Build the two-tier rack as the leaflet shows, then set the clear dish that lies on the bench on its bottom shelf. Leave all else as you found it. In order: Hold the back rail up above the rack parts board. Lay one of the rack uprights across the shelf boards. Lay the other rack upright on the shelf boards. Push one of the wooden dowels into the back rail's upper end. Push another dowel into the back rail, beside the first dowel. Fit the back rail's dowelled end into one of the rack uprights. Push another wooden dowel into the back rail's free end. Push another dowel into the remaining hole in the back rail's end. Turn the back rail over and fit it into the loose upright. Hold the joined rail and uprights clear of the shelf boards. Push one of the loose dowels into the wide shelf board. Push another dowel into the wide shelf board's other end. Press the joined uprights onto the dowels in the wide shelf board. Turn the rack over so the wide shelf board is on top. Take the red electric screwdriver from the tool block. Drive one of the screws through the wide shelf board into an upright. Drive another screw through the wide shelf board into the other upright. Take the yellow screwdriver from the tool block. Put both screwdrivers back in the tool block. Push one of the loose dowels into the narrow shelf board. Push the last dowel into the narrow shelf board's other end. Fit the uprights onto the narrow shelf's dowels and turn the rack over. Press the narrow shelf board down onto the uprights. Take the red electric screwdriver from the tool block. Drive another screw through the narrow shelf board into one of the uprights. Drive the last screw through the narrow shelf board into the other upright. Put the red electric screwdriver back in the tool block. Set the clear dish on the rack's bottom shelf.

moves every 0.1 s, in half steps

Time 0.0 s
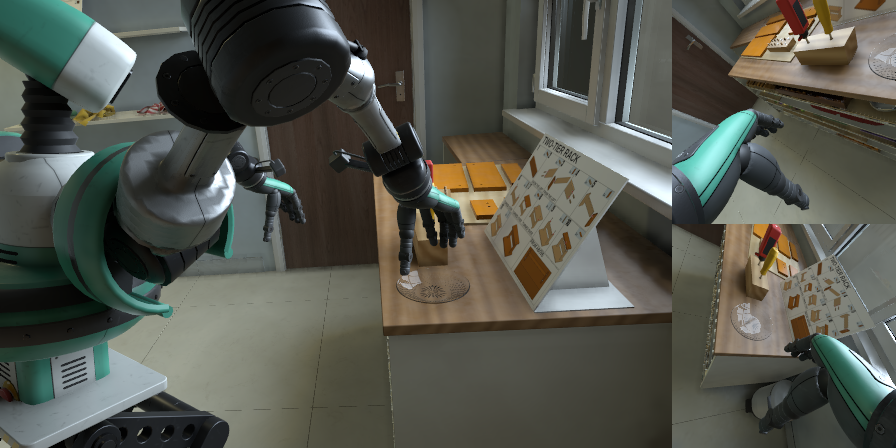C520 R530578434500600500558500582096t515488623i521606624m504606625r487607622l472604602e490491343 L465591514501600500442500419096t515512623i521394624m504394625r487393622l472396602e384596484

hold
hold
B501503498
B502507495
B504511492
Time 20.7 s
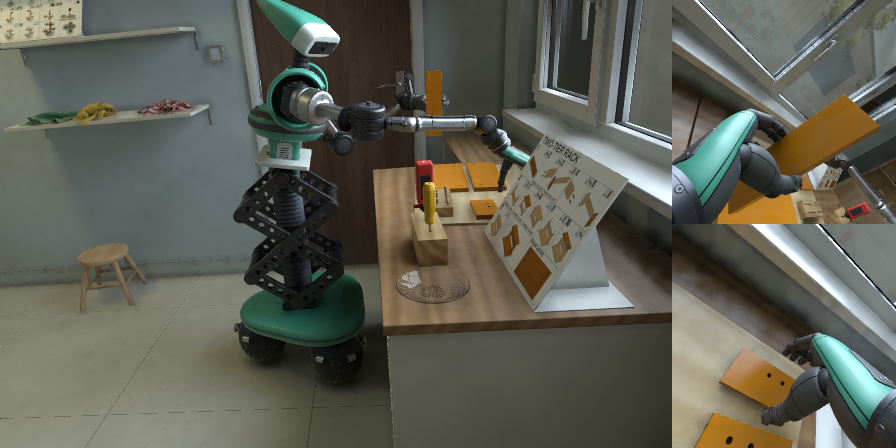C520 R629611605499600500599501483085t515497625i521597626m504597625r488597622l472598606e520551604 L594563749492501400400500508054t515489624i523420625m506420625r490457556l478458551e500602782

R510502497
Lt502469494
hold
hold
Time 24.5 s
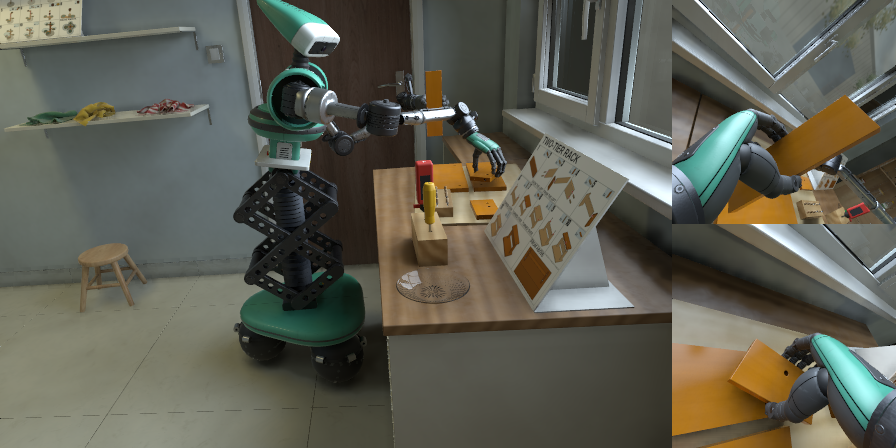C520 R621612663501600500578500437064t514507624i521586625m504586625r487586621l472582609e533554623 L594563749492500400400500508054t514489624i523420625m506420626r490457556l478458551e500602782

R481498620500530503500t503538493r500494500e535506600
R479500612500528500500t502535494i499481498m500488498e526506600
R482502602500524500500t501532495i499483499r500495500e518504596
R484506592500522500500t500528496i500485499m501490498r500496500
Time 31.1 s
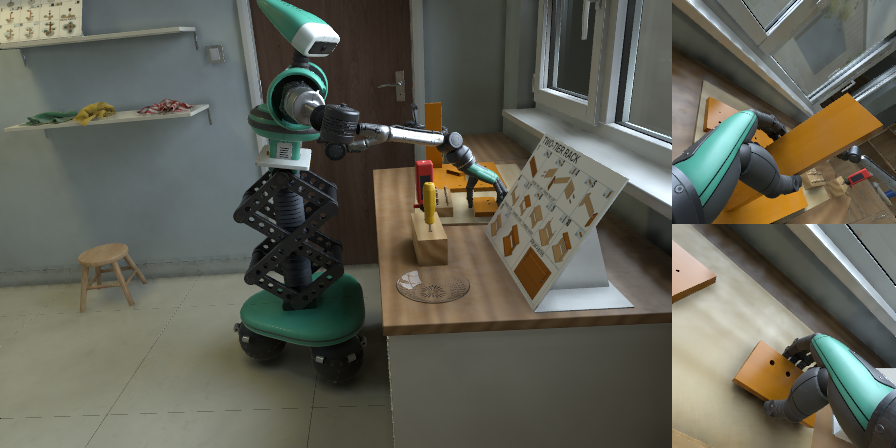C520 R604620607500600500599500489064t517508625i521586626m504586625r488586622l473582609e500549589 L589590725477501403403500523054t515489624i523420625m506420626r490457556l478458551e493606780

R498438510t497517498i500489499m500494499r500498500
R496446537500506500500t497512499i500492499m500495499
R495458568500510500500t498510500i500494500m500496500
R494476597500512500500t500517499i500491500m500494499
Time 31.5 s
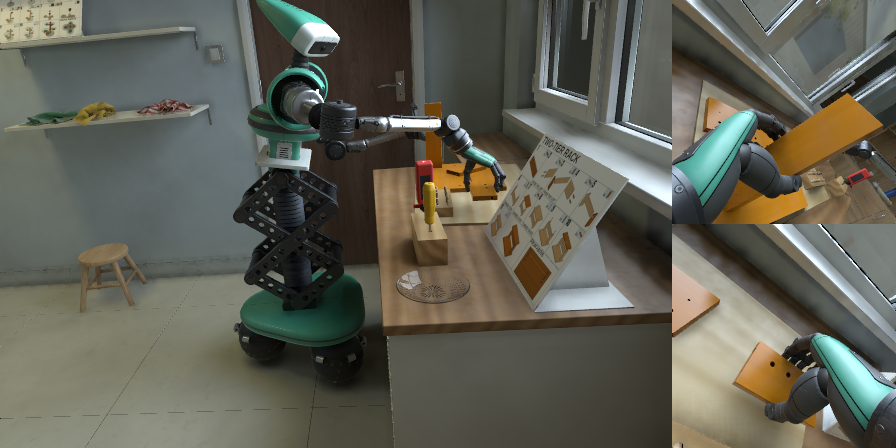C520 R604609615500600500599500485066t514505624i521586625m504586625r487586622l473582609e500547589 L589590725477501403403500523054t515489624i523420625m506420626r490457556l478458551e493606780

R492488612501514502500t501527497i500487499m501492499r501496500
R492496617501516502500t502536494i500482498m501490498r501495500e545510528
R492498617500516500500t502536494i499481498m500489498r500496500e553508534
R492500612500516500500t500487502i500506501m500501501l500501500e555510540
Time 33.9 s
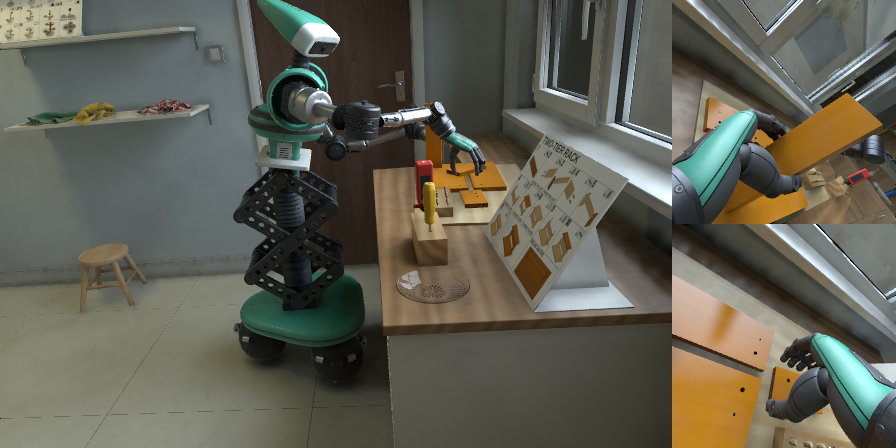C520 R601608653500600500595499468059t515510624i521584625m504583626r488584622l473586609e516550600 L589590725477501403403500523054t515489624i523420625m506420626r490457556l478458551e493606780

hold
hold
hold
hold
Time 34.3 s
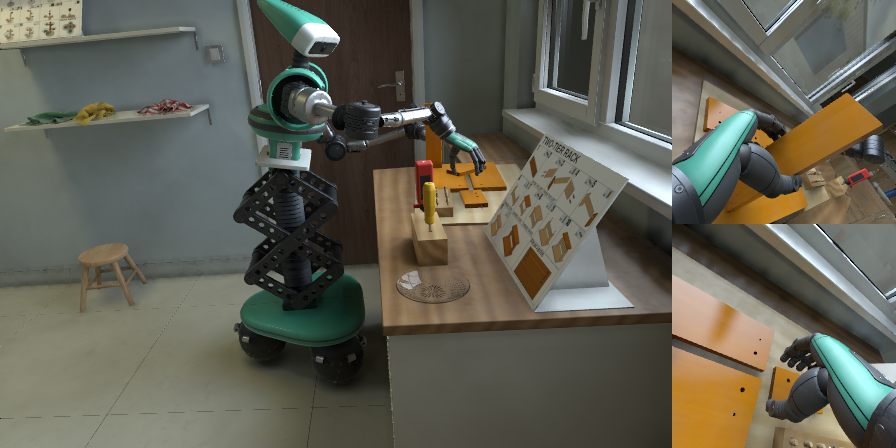C520 R601608653500600500595499468059t515510624i521584625m504583626r488584622l473586609e516550600 L589590725477501403403500523054t515489624i523420625m506420626r490457556l478458551e493606780

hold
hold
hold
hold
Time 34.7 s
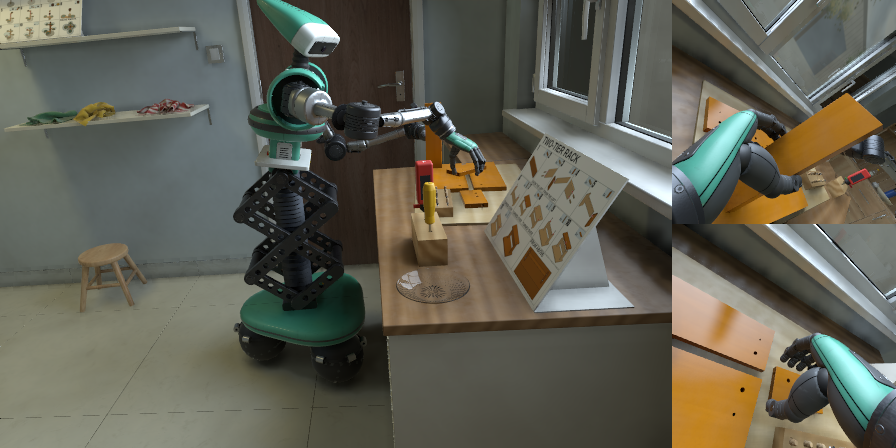C520 R601608653500600500595499468059t515510624i521584625m504583626r488584622l473586609e516550600 L589590725477501403403500523054t515489624i523420625m506420626r490457556l478458551e493606780

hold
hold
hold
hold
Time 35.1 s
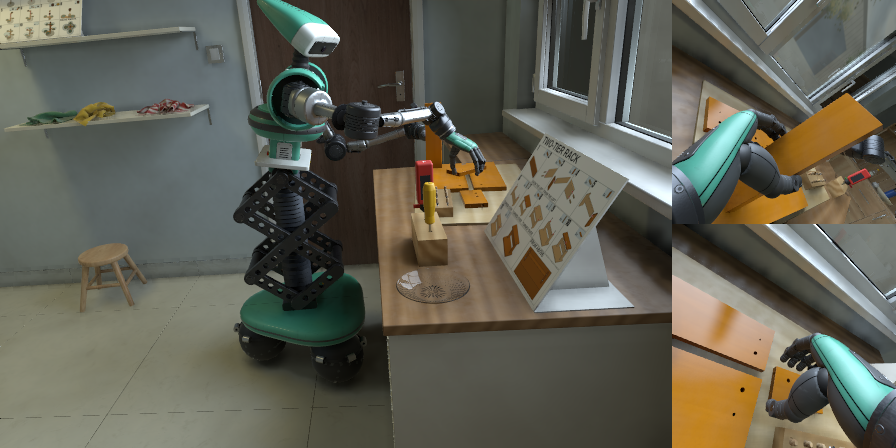C520 R601608653500600500595499468059t515510624i521584625m504583626r488584622l473586609e516550600 L589590725477501403403500523054t515489624i523420625m506420626r490457556l478458551e493606780

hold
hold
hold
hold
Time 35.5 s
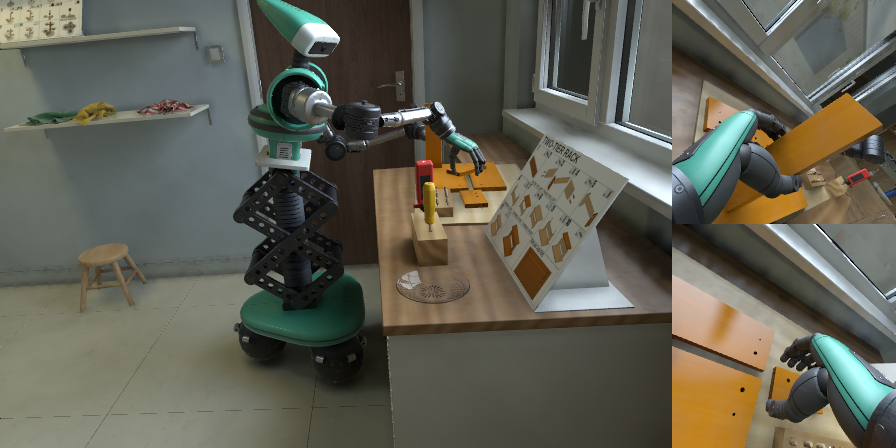C520 R601608653500600500595499468059t515510624i521584625m504583626r488584622l473586609e516550600 L589590725477501403403500523054t515489624i523420625m506420626r490457556l478458551e493606780

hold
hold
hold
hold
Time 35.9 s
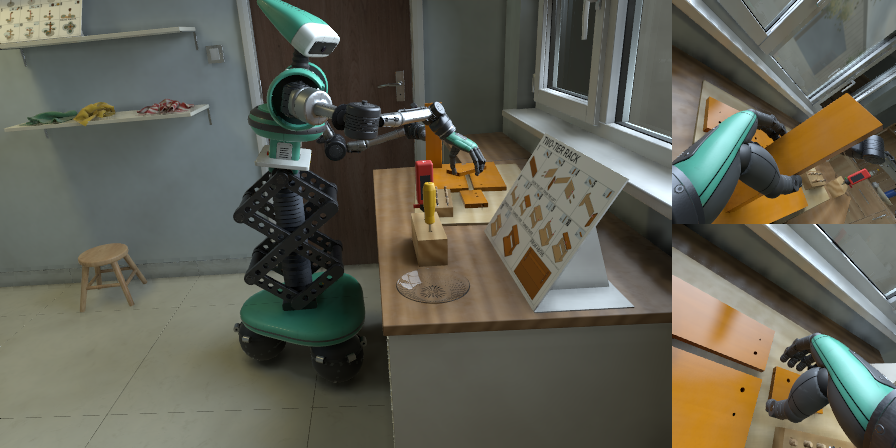C520 R601608653500600500595499468059t515510624i521584625m504583626r488584622l473586609e516550600 L589590725477501403403500523054t515489624i523420625m506420626r490457556l478458551e493606780

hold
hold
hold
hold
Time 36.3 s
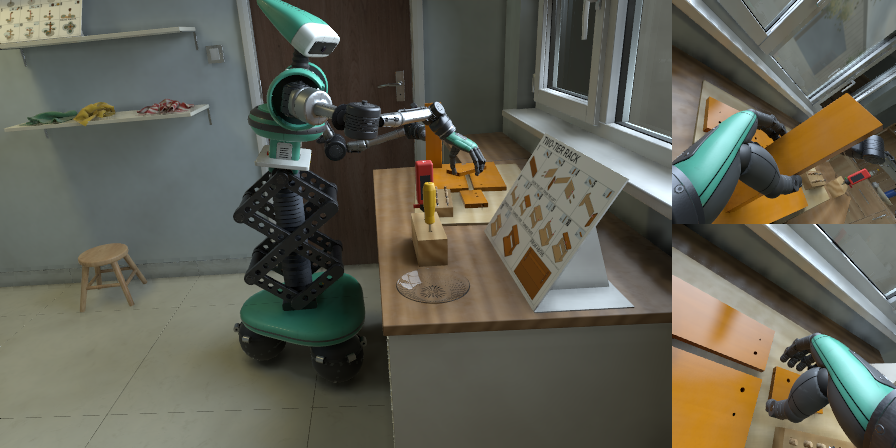C520 R601608653500600500595499468059t515510624i521584625m504583626r488584622l473586609e516550600 L589590725477501403403500523054t515489624i523420625m506420626r490457556l478458551e493606780

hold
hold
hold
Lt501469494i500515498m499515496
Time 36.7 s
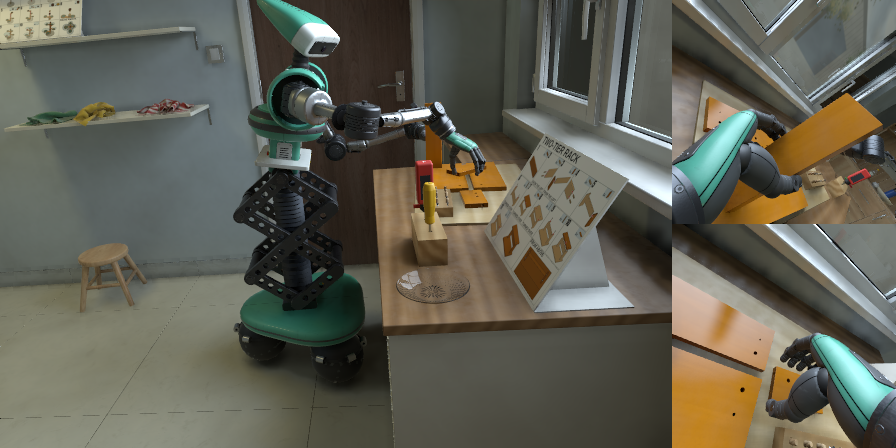C520 R601608653500600500595499468059t515510624i521584625m504583626r488584622l473586609e516550600 L589590725477501403403500523054t515489624i523420625m506420626r490457556l478458551e493606780

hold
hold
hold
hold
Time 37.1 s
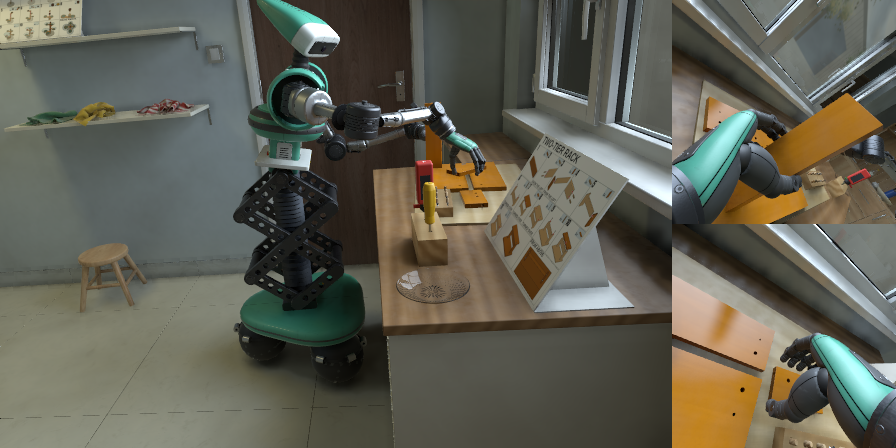C520 R601608653500600500595499468059t515510624i521584625m504583626r488584622l473586609e516550600 L589590725477501403403500523054t515489624i524420625m506420626r490457556l478458551e493606780

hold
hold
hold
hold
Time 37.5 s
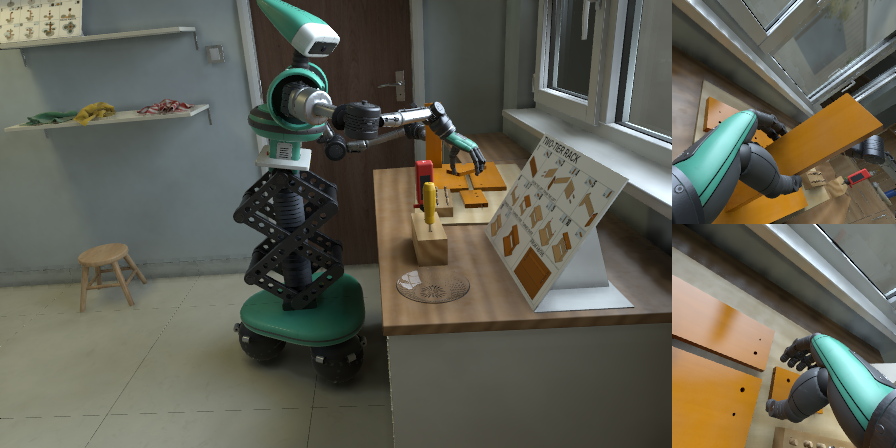C520 R601608653500600500595499468059t515510624i521584625m504583626r488584622l473586609e516550600 L589590725477501403403499523054t515489624i524420625m506420626r490457556l478458551e493606780

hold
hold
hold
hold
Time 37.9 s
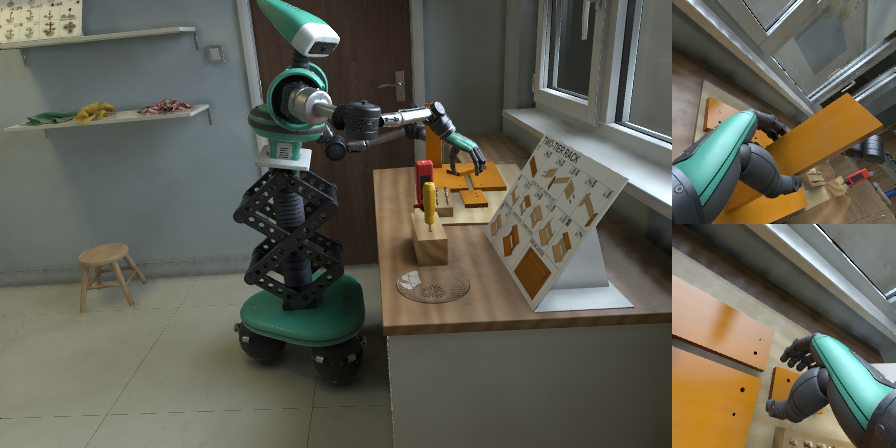C520 R601608653500600500595499468059t515510624i521584625m504583626r488584622l473586609e516550600 L589590725477501403403499523054t515489624i524420625m506420626r490457556l478458551e493606780

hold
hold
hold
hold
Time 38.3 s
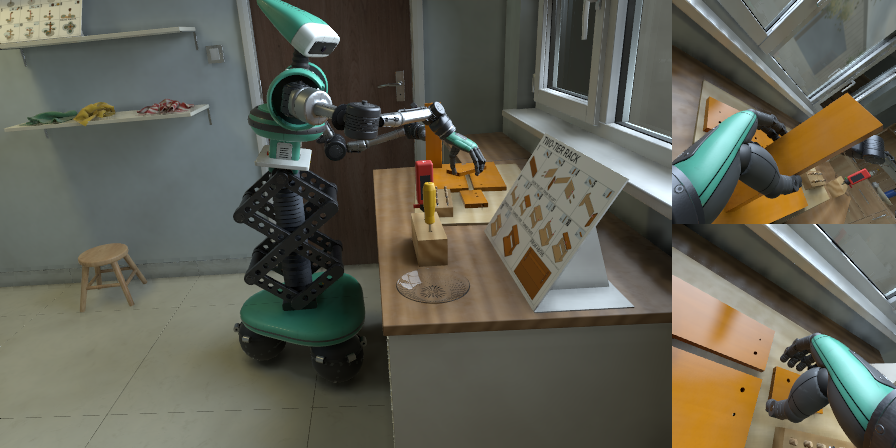C520 R601608653500600500595499468059t515510624i521584625m504583626r488584622l473586609e516550600 L589590725477501403403499523054t515489624i524420625m506420626r490457556l478458551e493606780

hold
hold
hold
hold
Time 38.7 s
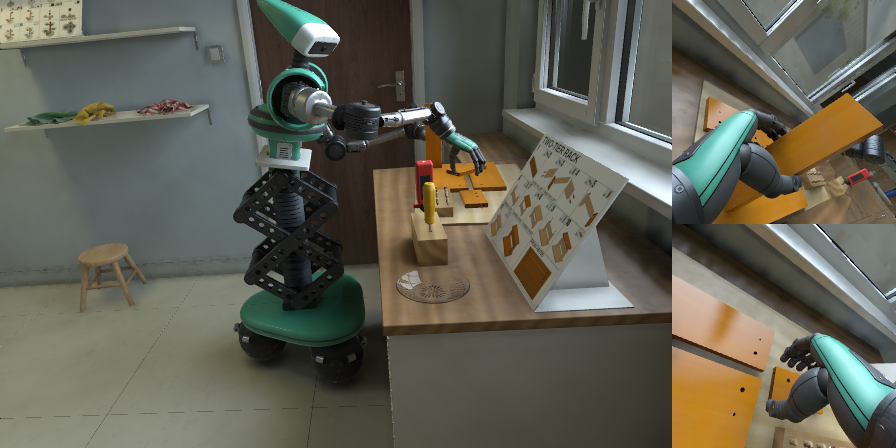C520 R601608653500600500595499468059t515510624i521584625m504583626r488584622l473586609e516550600 L589590725477501403403499523054t515489624i524420625m506420626r490457556l478458551e493606780

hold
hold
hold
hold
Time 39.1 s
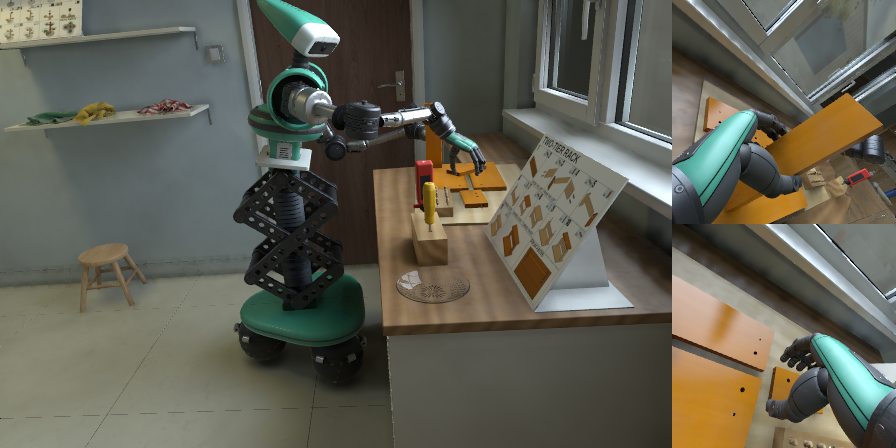C520 R601608653500600500595499468059t515510624i521584625m504583626r488584622l473586609e516550600 L589590725477501403403499523054t515489624i524420625m506420626r490457556l478458551e493606780

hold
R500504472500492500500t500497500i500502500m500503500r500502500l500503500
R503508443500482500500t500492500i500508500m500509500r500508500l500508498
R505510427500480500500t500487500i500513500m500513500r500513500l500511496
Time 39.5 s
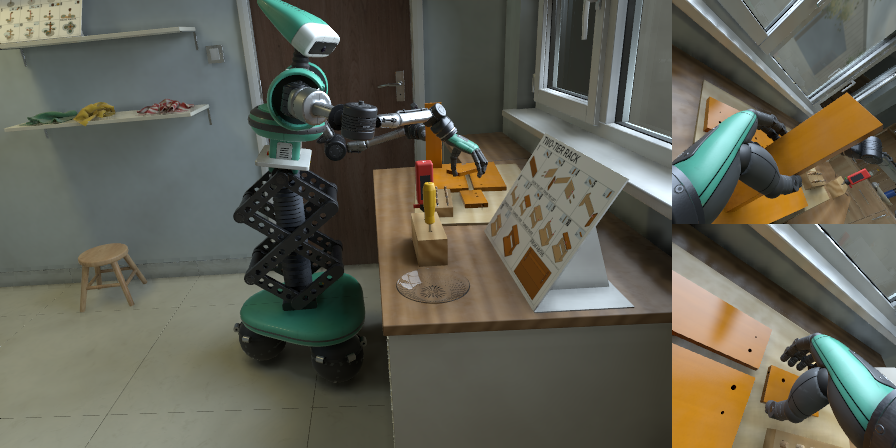C520 R602609647500600500596500474065t515507624i521587626m504587626r488587622l473590609e513550597 L589590725477500403403499523054t515489624i524420625m506420626r490457556l478458551e493606780

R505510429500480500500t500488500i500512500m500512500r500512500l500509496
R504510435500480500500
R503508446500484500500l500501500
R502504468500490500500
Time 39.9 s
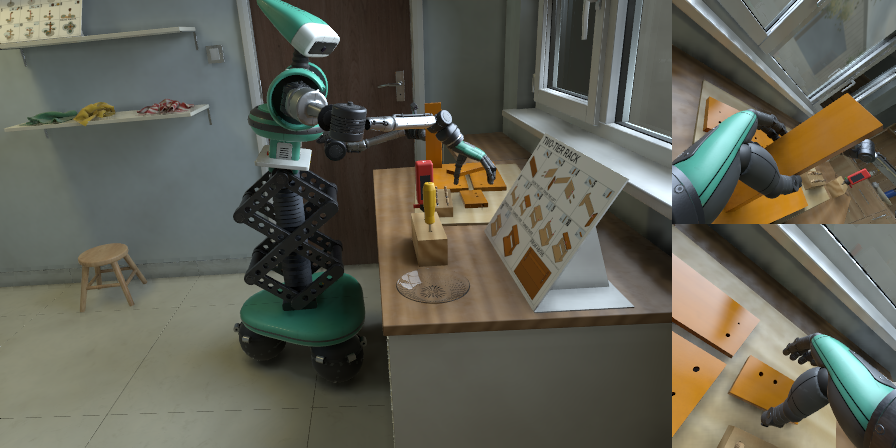C520 R603611633500600500599500487089t515495624i521599625m504599626r488599622l472599605e506549592 L589590725477501403403499523054t515489624i524420625m506420626r490457556l478458551e493606780

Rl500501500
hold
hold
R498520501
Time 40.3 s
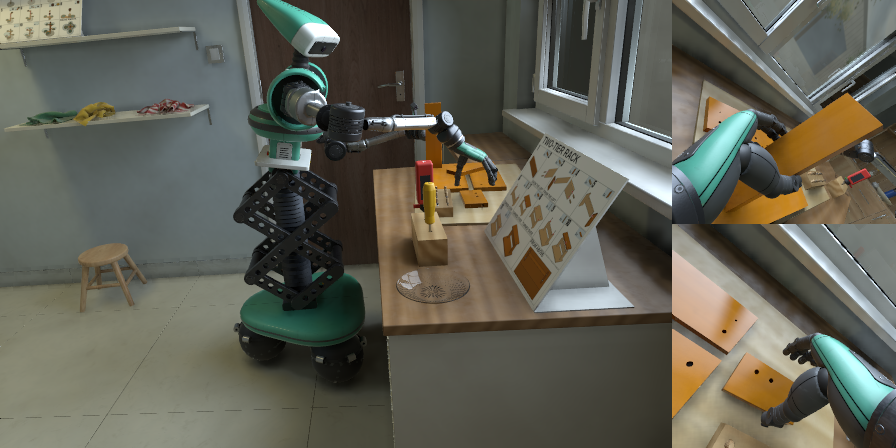C520 R603611632500600500599500489089t515495624i521599625m504599626r488599622l473599605e505549592 L589590725477501403403499523054t515489624i524420625m506420626r490457556l478458551e493606780

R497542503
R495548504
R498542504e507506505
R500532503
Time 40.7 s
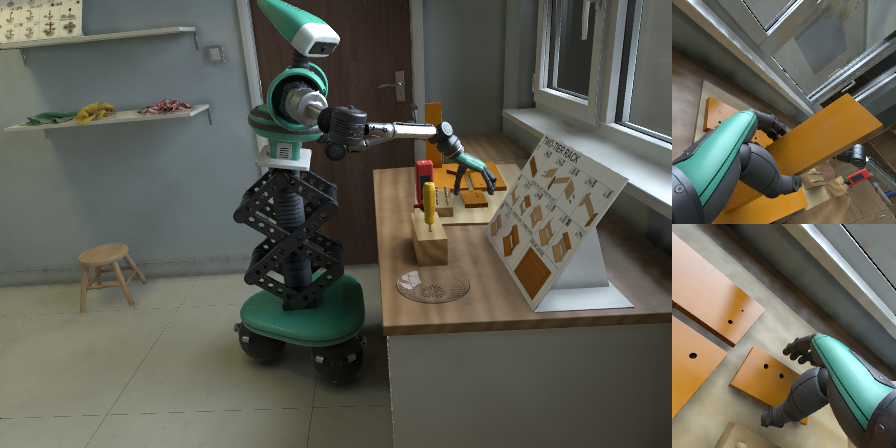C520 R602620633500600500599500489089t515495624i521599626m504599626r488599622l473599605e506551593 L589590725477501403403499523054t514489624i524420625m506420626r490457556l478458551e493606780

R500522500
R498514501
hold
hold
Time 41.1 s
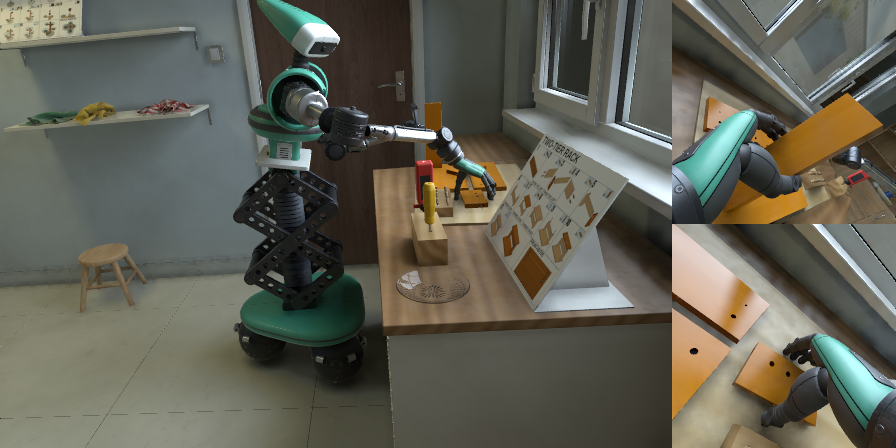C520 R602623633500600500599500489089t515495624i521599626m504599626r488599622l473599605e507552593 L589590725477501403403499523054t514489624i524420625m506420626r490457556l478458551e493606780

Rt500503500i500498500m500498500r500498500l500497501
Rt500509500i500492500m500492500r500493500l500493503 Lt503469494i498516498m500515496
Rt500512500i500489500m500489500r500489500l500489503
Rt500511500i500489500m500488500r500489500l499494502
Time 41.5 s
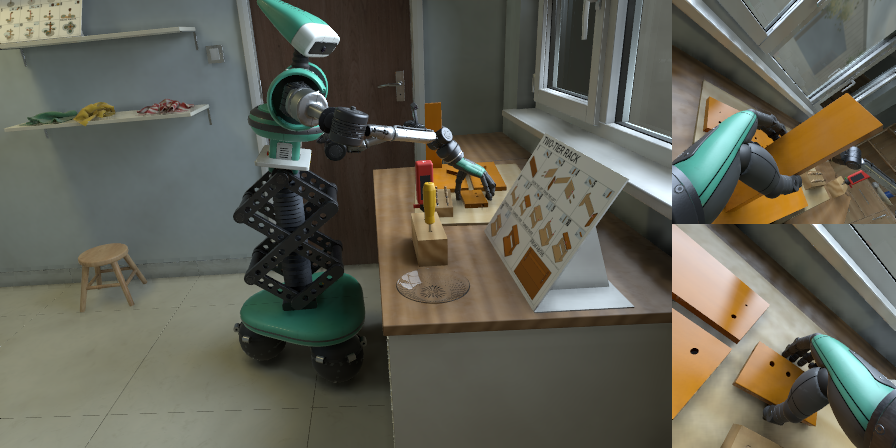C520 R602623633500600500599500489074t515503624i521591626m504592625r488592622l473589609e507552593 L589590725477501403403500523054t515489624i523420626m506420626r490457556l478458551e493606780

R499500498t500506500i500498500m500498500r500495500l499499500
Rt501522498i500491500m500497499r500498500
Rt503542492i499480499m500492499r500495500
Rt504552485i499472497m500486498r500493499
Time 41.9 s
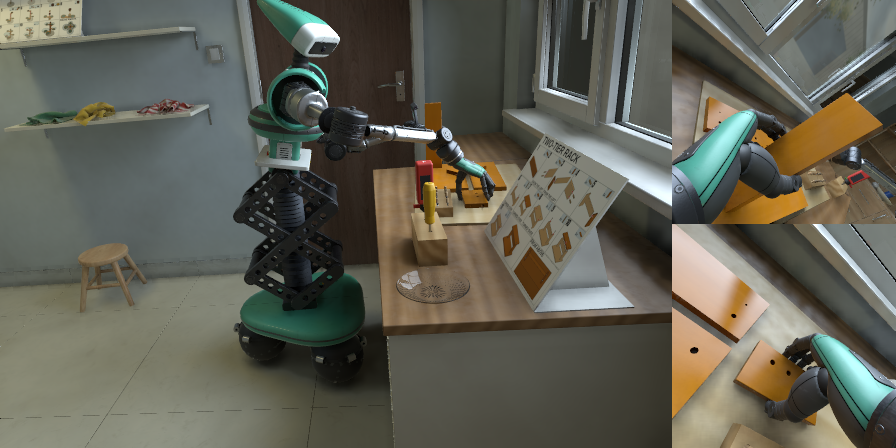C520 R602623633500600500599500489065t516509624i521588626m504589625r487588622l473585610e506552593 L589590725477501403403500523054t515489624i523420626m506420626r490457556l478458551e493606780

R500496500t503544489i500475497m500488498
R500482500t502542489i500473496m500485498l499499499
R501464502t500534493i500479498m500487499r501494500l499499499
R500448503t499525496i500484499m500491499r501496500l499500498
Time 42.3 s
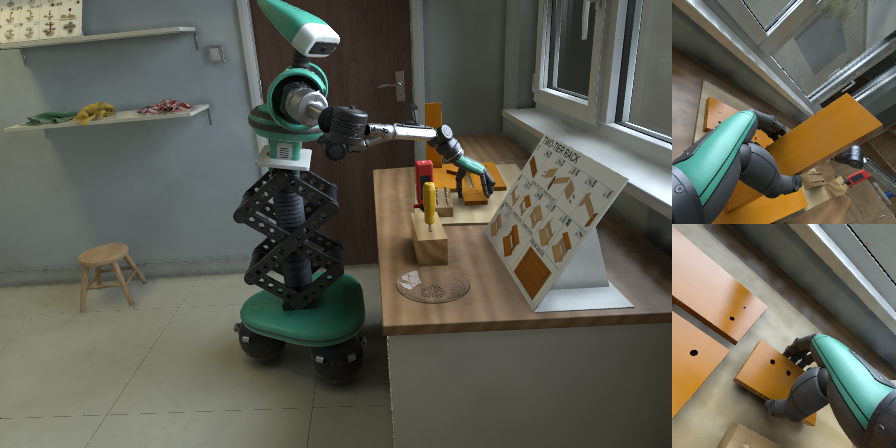C520 R602620633500600500599500489064t516509625i521588625m504588625r487588621l473581611e506551593 L589590725477501403403500523054t515489624i523420626m506420626r490457556l478458551e493606780

R499438508502502499500t498517498i500489500m500494500r501497500
R498444535500508500500t497508499i500494500m500497500r500499500l500502498
R497456567500516500500t498506500i500496500m500498500
R496474591501520502500t499510500i500494500m500497500e548502534
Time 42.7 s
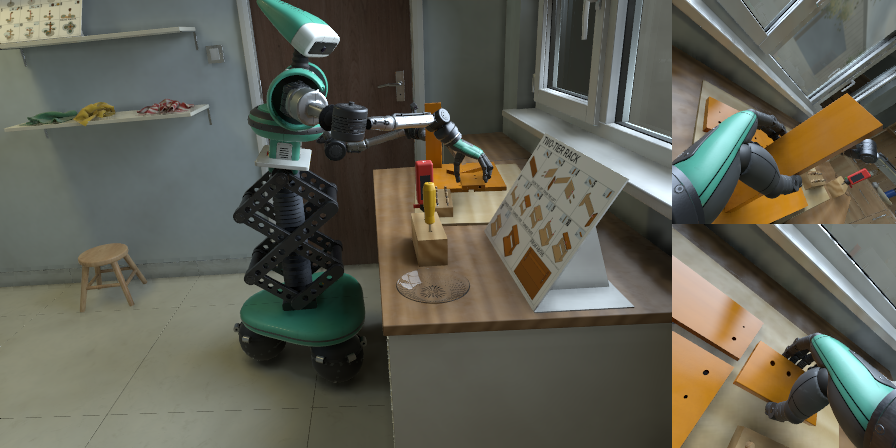C520 R602609640500600500599500483066t514506624i521587625m504588625r487588621l473584609e508549594 L589590725477501403403500523054t515489624i523420626m506420626r490457556l478458551e493606780

R495490599500522500500t501518499i500490500m501495500r500497500e556506545
R495496596500522500500t502531496i500484499m501491499r500496500e560508552
R494502592500520500500t503544490i500477497m500488498r500494500
R496508581500518500500t503542490
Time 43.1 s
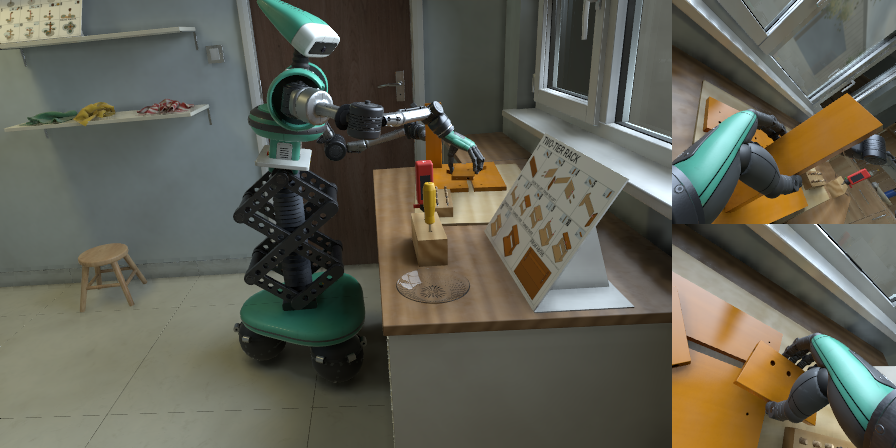C520 R601608660501600500595500468064t514508624i521587625m504587625r487588621l473584609e520551604 L589590725477501403403500523054t515489624i523420626m506420626r490457556l478458551e493606780

R497516569498516501500t503540491i500478498
R497524554498512501500t502536493i500480499m500489499
R497532544500508500500t501529495i500484499m500491499r501495500
R498534530500506500500t500521497i500488499m500493499r500497500
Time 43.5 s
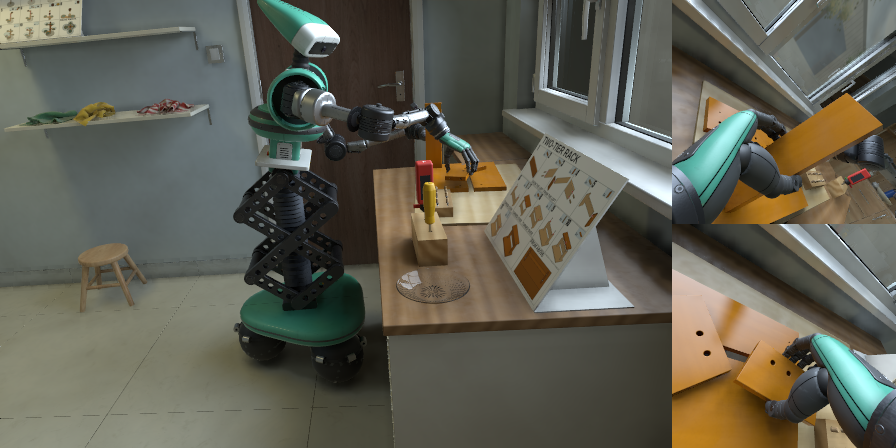C520 R601613672500600500591500459064t515508625i521587625m504588625r487588621l473584609e527555613 L589590725477501403403500523054t515489624i523420626m506420626r490457556l478458551e493606780

R497532518t500516499i500490500m500495500r500498500
R498528507t500513499i500493500
R498522501t500509500i500495500m500497500
R500516500t500504500i500498500m500499500r500499500e501500502
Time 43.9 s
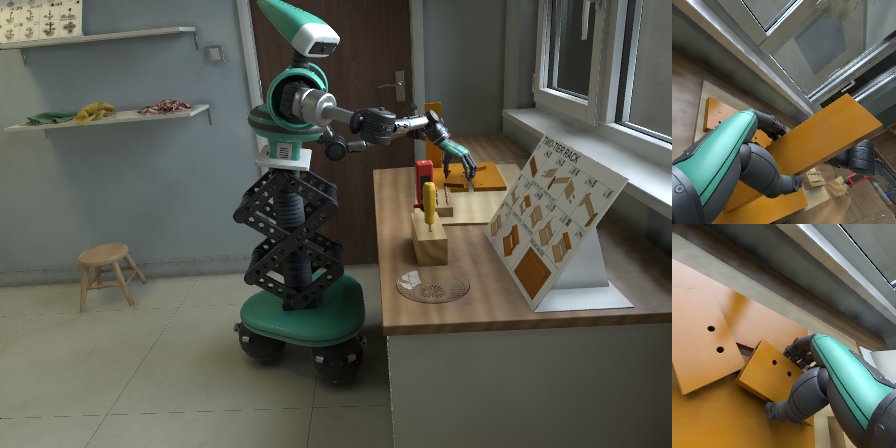C520 R600618675500600500590500457066t515507624i521587625m504588626r487588621l473584609e528558616 L589590725477501403403500523054t515489624i523420626m506420626r490457556l478458551e493606780

Rt501500500i500501500m500501500r500501500
Rt501500500i500501500r500502500l500502500
Rt500499500i500502500m500502500r500503500l500503500
Rt500498500i500503500m500503500r500503500l500503500 Lt501469494
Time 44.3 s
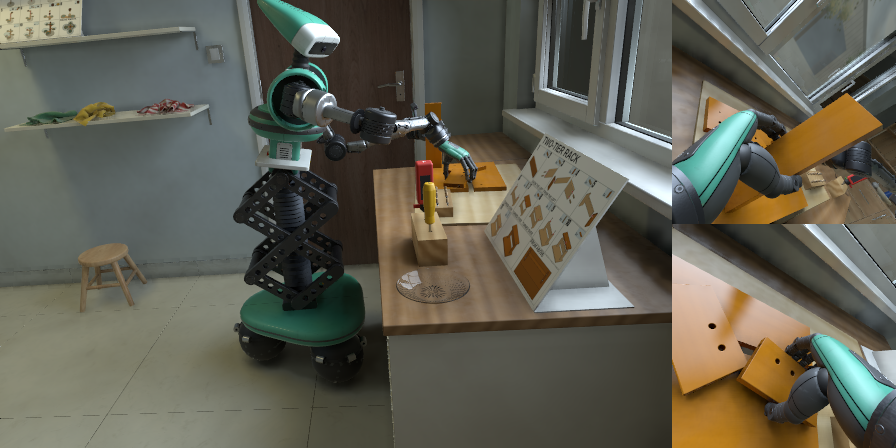C520 R600620675500600500591500458069t515505624i521589625m504589626r487590621l473586609e528558616 L589590725477501403403500523054t515489624i523420626m506420626r490457556l478458551e493606780

Rt500494500i500505500m500506500r500505500l500505499
R499500498500502500500t500487500i500511500m500510500r500510500l500509498
Rt500490500i500513500r500508500l500508497
R500500500t500496500i500511499m500503500r500503500l500505498
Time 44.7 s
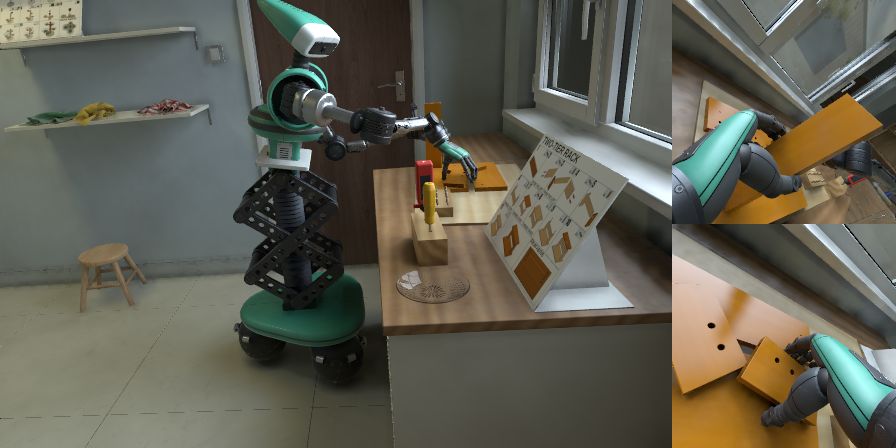C520 R600620675500600500590500457091t515494624i521600626m504598626r487599622l472595607e528558616 L589590725477501403403500523054t514489624i523420626m506420626r490457556l478458551e493606780

R501496502t500501500i500501500l500503499
R500482500t500502500i500496500l500503499
R500464500i500499499
R498450501
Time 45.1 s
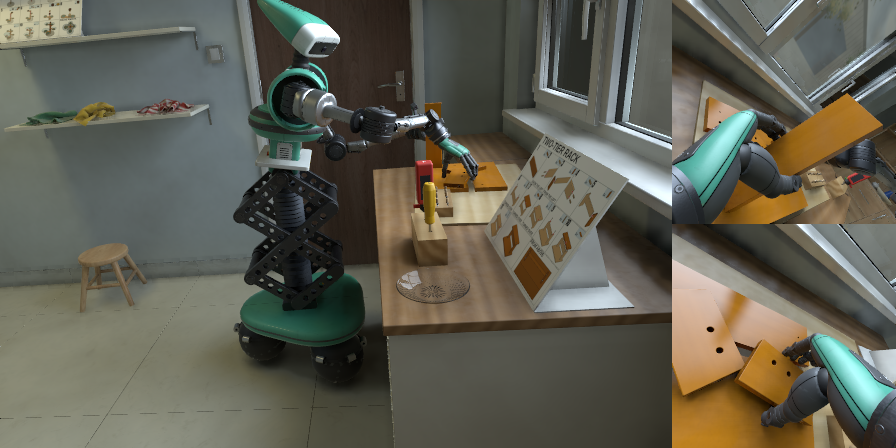C520 R600616675500600500590500457087t515495624i521596627m504598626r487599622l472599605e528557616 L589590725477501403403500523054t514489624i523420626m506420626r490457556l478458551e493606780

R500446500i500504498
R500450500i500504498
R500458500i500504498
R500474500
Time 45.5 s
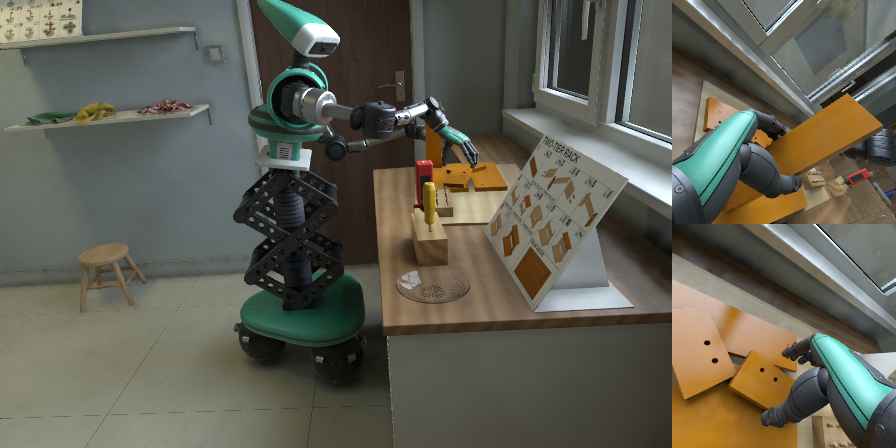C520 R600606675500600500590500457087t515495624i521596627m504598626r487599622l472599605e529553615 L589590725477501403403500523054t514489624i523420626m506420626r490457556l478458551e493606780

Re500490497
R500498500
hold
hold
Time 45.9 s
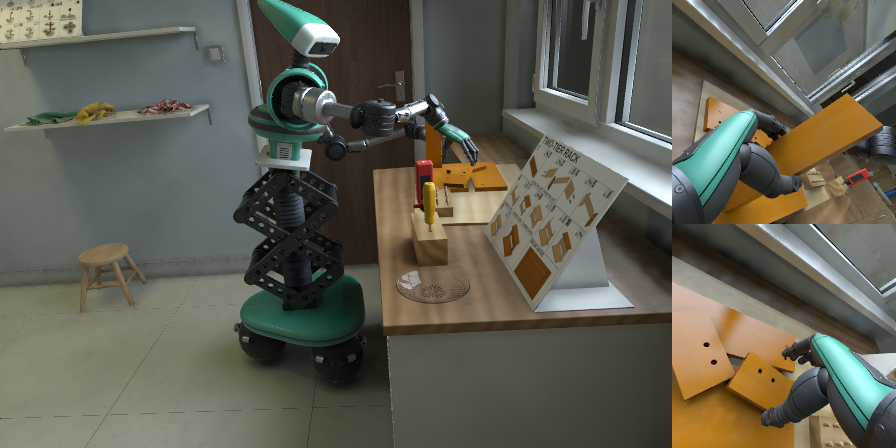C520 R600605675500600500590500457087t515495624i521596627m504598626r487599622l472599605e529552615 L589590725477501403403500523054t514489624i523420626m506420626r490457556l478458551e493606780

hold
hold
R497500500
hold
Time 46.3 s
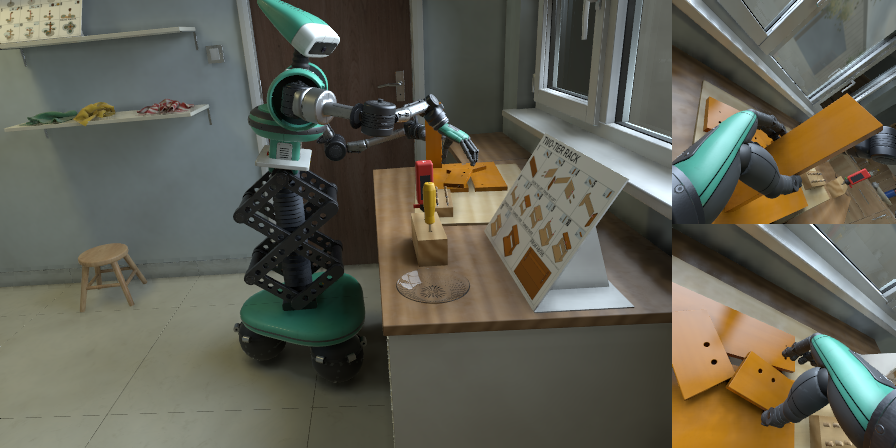C520 R600605675500600500590500457087t515495624i521596627m504598626r487599622l472599605e529552615 L589590725477501403403500523054t514489624i523420626m506420626r490457556l478458551e493606780

hold
hold
hold
hold
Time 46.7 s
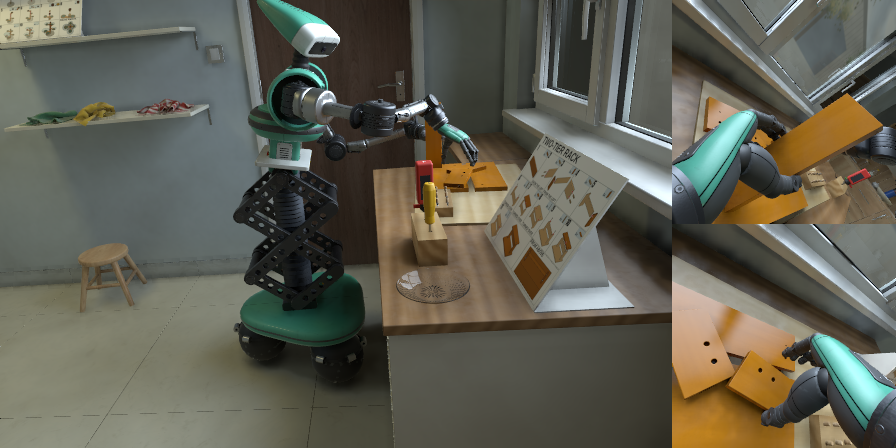C520 R600605675500600500590500457087t515495624i521596627m504598626r487599622l472599605e529552614 L589590725477501403403500523054t514489624i523420626m506420626r490457556l478458551e493606780

hold
hold
hold
hold
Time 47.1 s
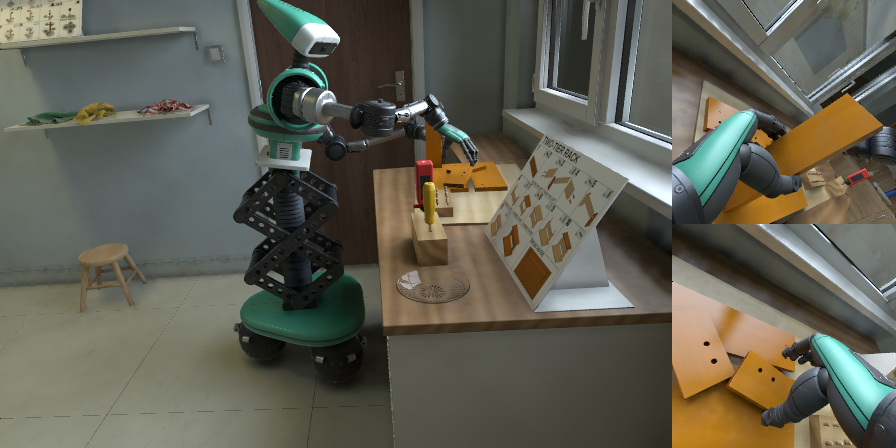C520 R600605675500600500590500457087t515495624i521596627m504598626r487599622l472599605e529552614 L589590725477501403403500523054t514489624i523420626m506420626r490457556l478458551e493606780

hold
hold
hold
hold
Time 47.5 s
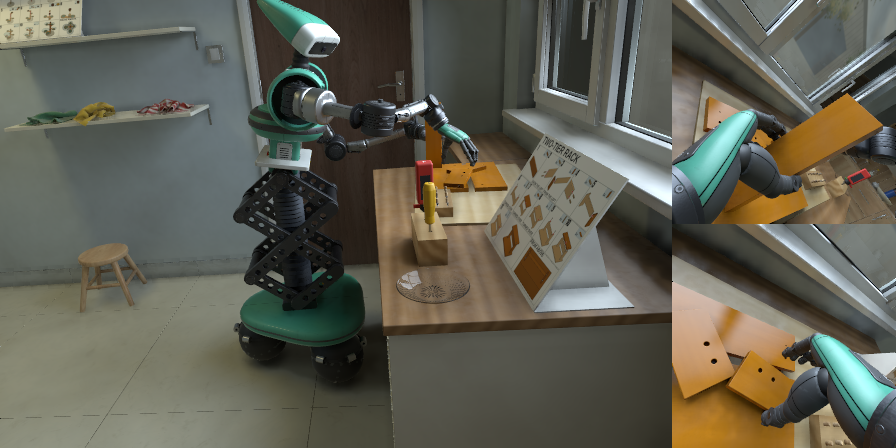C520 R600605675500600500590500457087t515495624i521596627m504598626r487599622l472599605e529552614 L589590725477501403403500523054t514489624i523420626m506420626r490457556l478458551e493606780

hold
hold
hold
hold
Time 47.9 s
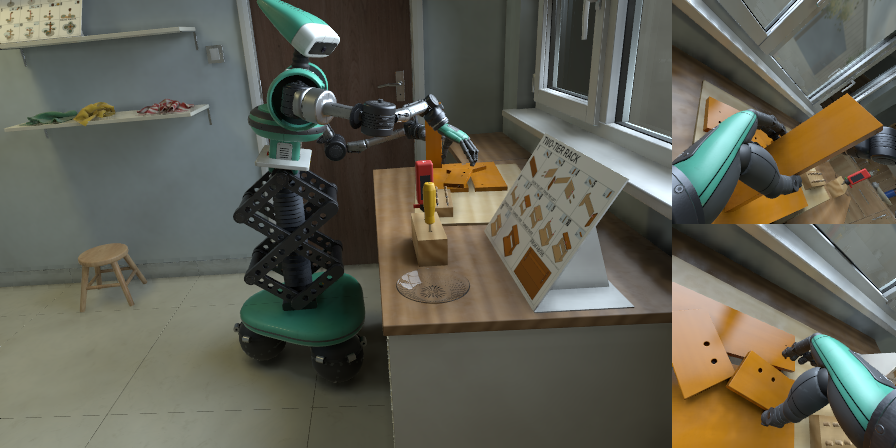C520 R600605675500600500590500457087t515495624i521596627m504598626r487599622l472599605e529552614 L589590725477501403403500523054t514489624i523420626m506420626r490457556l478458551e493606780

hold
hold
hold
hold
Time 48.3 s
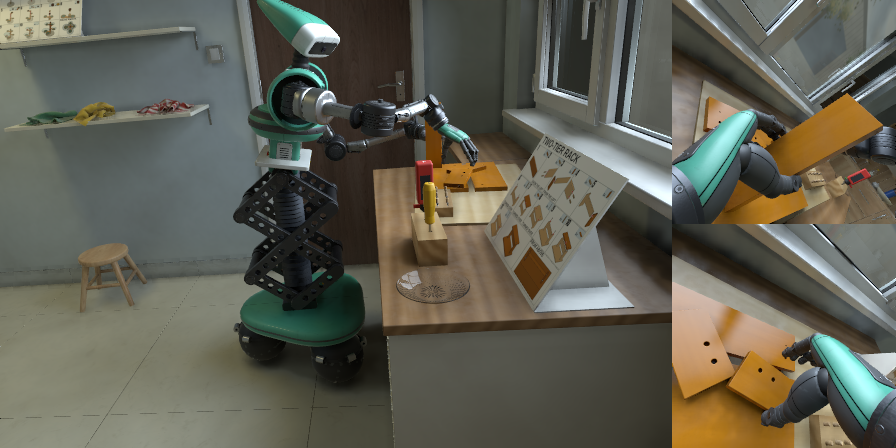C520 R600605675500600500590500457087t515495624i521596627m504598626r487599622l472599605e529552615 L589590725477501403403500523054t514489624i523420626m506420626r490457556l478458551e493606780

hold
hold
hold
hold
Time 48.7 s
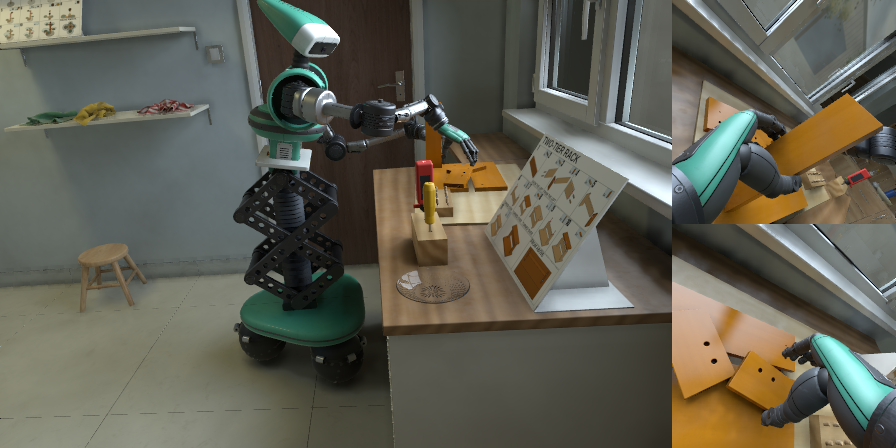C520 R600605675500600500590500457087t515495624i521596627m504598626r487599622l472599605e529552615 L589590725477501403403500523054t514489624i523420626m506420626r490457556l478458551e493606780

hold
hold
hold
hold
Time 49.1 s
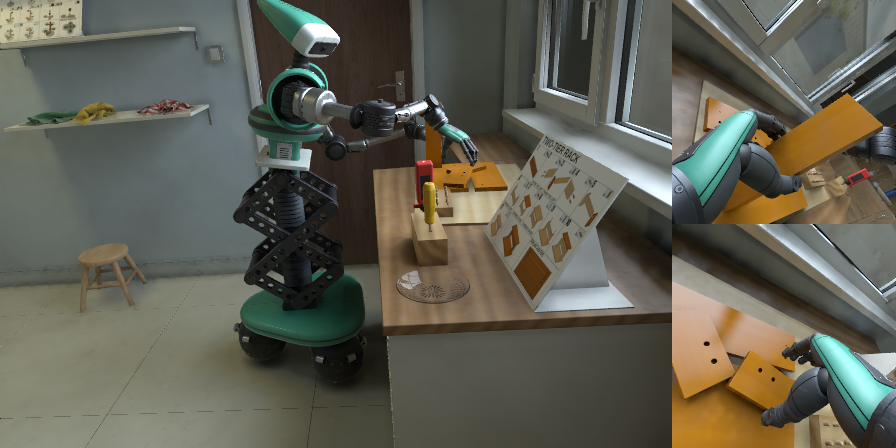C520 R600605675500600500590500457087t515495624i521596627m504598626r487599622l472599605e529552614 L589590725477501403403500523054t514489624i523420626m506420626r490457556l478458551e493606780

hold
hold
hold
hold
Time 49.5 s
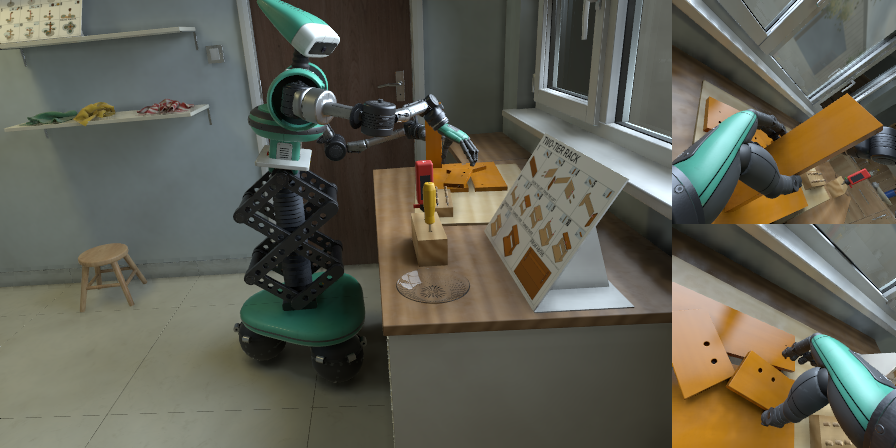C520 R600605675500600500590500457087t515495624i521596627m504598626r487599622l472599605e529552614 L589590725477501403403500523054t514489624i523420626m506420626r490457556l478458551e493606780

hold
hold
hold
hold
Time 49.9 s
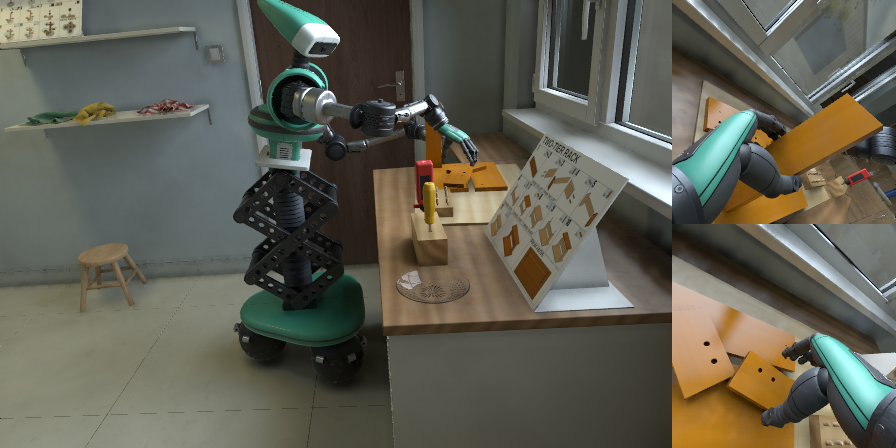C520 R600605675500600500590500457087t515495624i521596627m504598626r487599622l472599605e529552614 L589590725477501403403500523054t514489624i523420626m506420626r490457556l478458551e493606780

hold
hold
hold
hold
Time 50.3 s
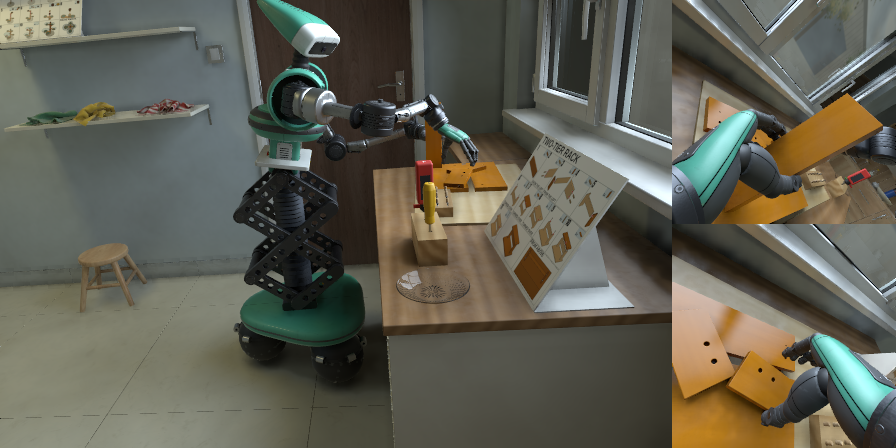C520 R600605675500600500590500457087t515495624i521596627m504598626r487599622l472599605e529552614 L589590725477501403403500523054t514489624i523420626m506420626r490457556l478458551e493606780

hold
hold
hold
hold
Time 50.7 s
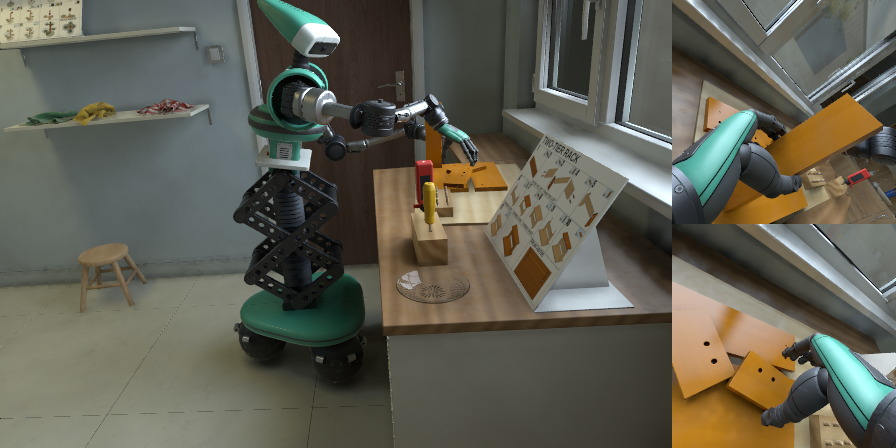C520 R600605675500600500590500457087t515495624i521596627m504598626r487599622l472599605e529552614 L589590725477501403403500523054t514489624i523420626m506420626r490457556l478458551e493606780

R502522499t500499500r500501500l500501500
R503546497502502499500i500503498
R502552499i500503498
R502544499500504500500
